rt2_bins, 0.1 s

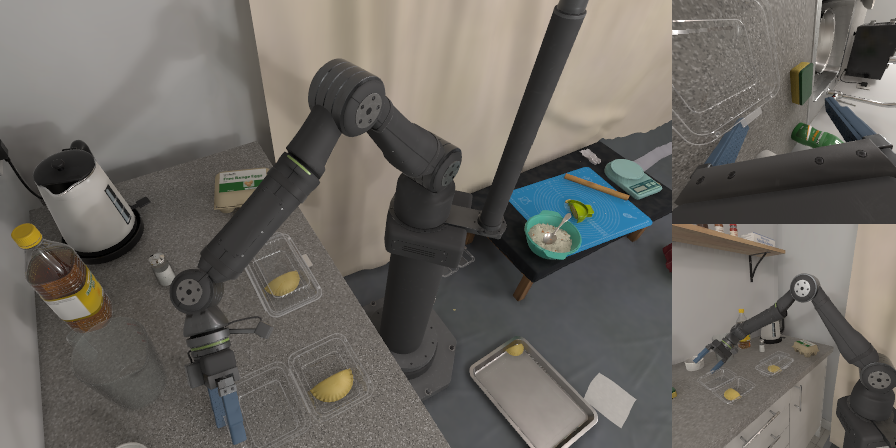R 219 699 74, -48 67 -57, -55 28 79, 110. Camera -18 858 818, 21 -63 -75, -95 -31 -1

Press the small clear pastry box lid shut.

0 127 125 141 132 135 130 0
